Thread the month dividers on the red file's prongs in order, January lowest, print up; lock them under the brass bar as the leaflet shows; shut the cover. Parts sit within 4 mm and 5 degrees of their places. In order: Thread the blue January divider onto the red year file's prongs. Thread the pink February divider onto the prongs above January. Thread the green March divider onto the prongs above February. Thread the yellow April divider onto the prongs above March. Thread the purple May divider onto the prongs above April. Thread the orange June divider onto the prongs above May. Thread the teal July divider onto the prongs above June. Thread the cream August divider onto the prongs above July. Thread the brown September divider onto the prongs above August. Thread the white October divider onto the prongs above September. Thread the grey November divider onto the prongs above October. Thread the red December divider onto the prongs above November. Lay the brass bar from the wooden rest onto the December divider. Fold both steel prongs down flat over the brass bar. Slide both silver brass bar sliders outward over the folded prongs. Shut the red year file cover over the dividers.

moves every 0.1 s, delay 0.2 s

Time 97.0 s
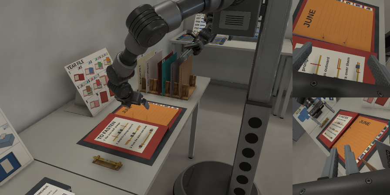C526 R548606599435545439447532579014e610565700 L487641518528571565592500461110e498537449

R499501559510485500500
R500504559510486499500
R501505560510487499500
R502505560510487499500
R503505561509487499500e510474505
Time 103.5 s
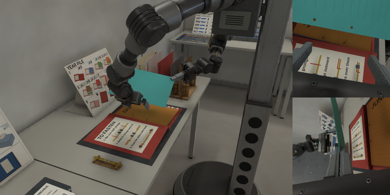C526 R531629564413521455502592539000e610601654 L487641518528571565592500461110e498537449

R512544503490507497500
R506523502
hold
R500500501
Re496499502
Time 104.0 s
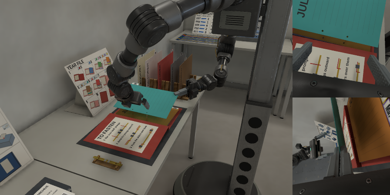C526 R537649565410519461510597523000e621605642 L487640518528571565592500461110e498537449

hold
hold
R500503499
R500505499499499500500
R500508499
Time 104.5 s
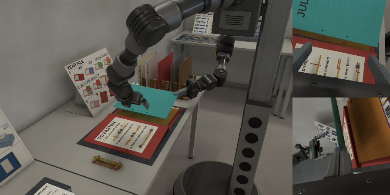C526 R537649565410519461510597524000e620605642 L487640518528571565592500461110e498537449

R500509500
R500511500
R500512500
R500513500
R500513500
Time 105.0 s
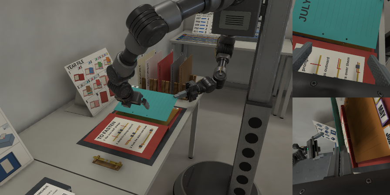C526 R537653565410519460510597523000e620606640 L487640518528571565592500461110e498537449

R500514501
R500513501
R500508500
hold
R500500500
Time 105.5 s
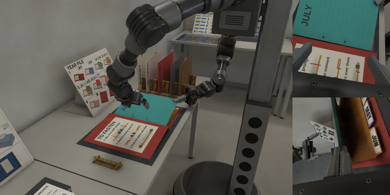C526 R536660565410519460510597523000e620606636 L487641518528571565592500461110e498537449

hold
hold
R500500500500500500532
hold
hold
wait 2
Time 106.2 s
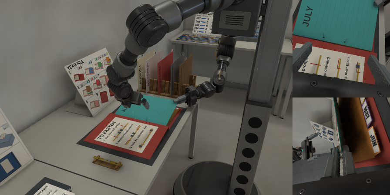C526 R536660565410519460510597523014e620606635 L487640518528571565592500461110e498537449

hold
R500502500504500498500
R500506499511500495500
R500509500516500493500e493499505
R500510501518500492500e492499504
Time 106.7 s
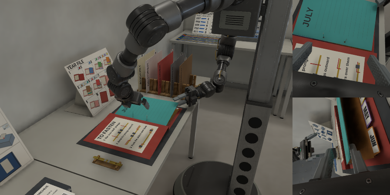C526 R536661565411522461512596526032e620606636 L487640518528571565592500461110e498537449

R501510504518500492500e493499504
R502508505517500492500
R504507507517500493500
R504504508516500493500
R504503507515500493500
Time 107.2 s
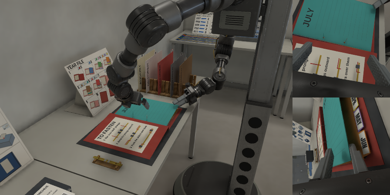C526 R537665566414541469522583551032e617606637 L487641518528571565592500461110e498537449

R502502506515500493500
R502502505515500493500
R502502505516500493500e493501491
R502502505513500494500e493500491
Re495500494
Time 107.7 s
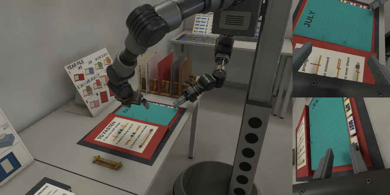C526 R538667570421559484531561572032e616606636 L487641518528571565592500461110e498537449

R501501502502501499500
hold
hold
R490478496500494503482
R480456492499489505500e482494525
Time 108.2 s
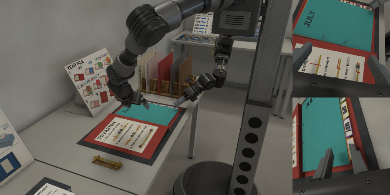C526 R539667571423563490534553578032e615606634 L487641518528571565592500461110e498537449

R474443492498486507500e475491532
R476444492498485507500e474489532
R477443494499485508500e473486532
R477443497500485508500e471484532
R477443501500485508500e470479536
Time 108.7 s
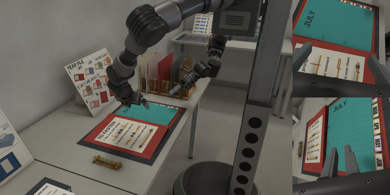C526 R529645567421556474513557581014e607603644 L487641518528571565592500461110e498537449

R476444507501485508500e468474541
R476446514502484509500e466465547
R477451522504484509500e466457552
R479456532505484509500e470448557
R480462539506484508500
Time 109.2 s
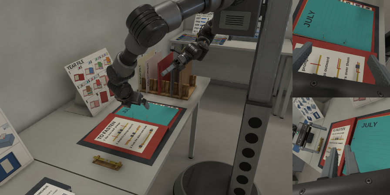C526 R518618570423545455484555582014e591592662 L487641518528571565592500461110e498537449

R483470546506484507500
R484477551507484506500
R488486555508485505500
R490492558508485505500e509450537
R493498559508486503500
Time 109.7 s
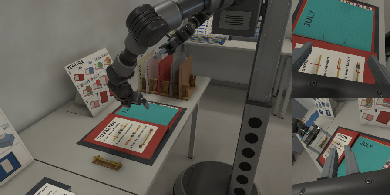C526 R509602590431541440456542579014e582566688 L487641518528571565592500461110e498537449

R494503559508486502500
R496506559509487502500
R498509559509487501500
R500510559509488501500e508475512
R501510559509489500500e504477509
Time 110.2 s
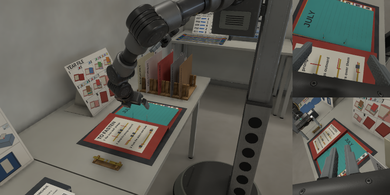C526 R505602616443546432437529572014e588546703 L487640518528571565592500461110e498537449

R503510559509489500500e502479507
R504508558508489500500e499481505
R505507560509489500500e497480504
R506506560509489500500e494481502
R507504560509490499500e491482501
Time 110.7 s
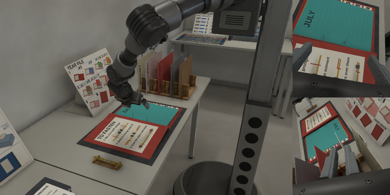C526 R506607648457557429422517561014e590535708 L487640518528571565592500461110e498537449

R509504560509490499500e489482499
R509503559510490499500
R510503560510490500500
R511503559510490500500
R512503556509491499500
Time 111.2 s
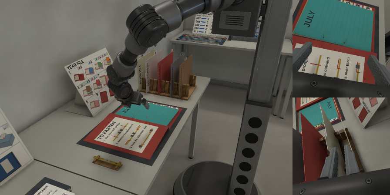C526 R510609678470567433413509548014e586526708 L487640518528571565592500461110e498537448

R507502537507493499500
hold
hold
hold
R501500500
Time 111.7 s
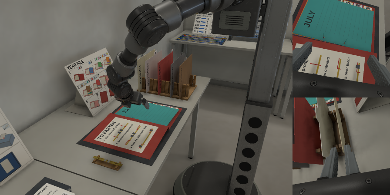C526 R513610697477574437408505539014e579522705 L487641518528571565592500461110e498537448

R500510496
R498527490
R496539484500500501500
R495537485
R497526489
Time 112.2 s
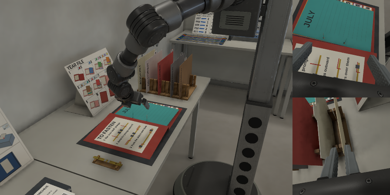C526 R513616694477574437408505539014e578525704 L487640518528571565592500461110e498537448

R499512495
hold
hold
hold
R500500500500500500486
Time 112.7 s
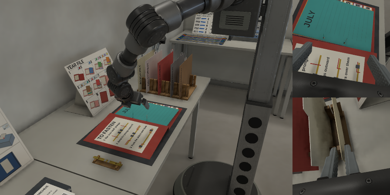C526 R511625690476574437408504539014e576533701 L487640518528571565592500461110e498537448

hold
R500500500
hold
R499496499
R496480491499500501500
R491463480497500502500
